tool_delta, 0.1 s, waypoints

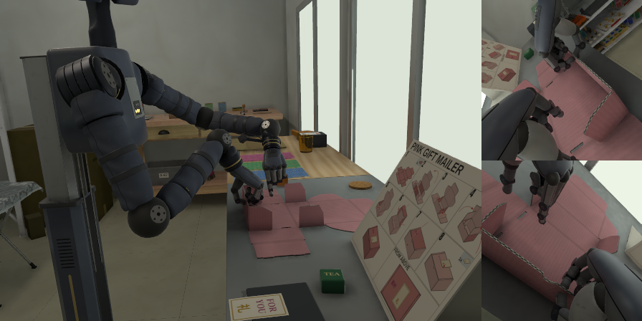R -3 393 1075, -16 99 -1, 98 16 11, 0, tips 18 37 105, 20 52 102, 6 45 62, -10 43 55, -22 41 51. L 80 384 1211, 1 100 -7, 1 7 100, 46, tips 15 -3 126, 15 -85 128, 6 -44 72, -10 -41 65, -21 -40 58. Base. Camera 442, -1 22 97, 100 6 0

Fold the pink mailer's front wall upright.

R499501510502499500500t502517491i502491497m500500500r500500500l501499501 L487503487506495498505t500501498i500495497m500500502r500500502l500501501 B500500500
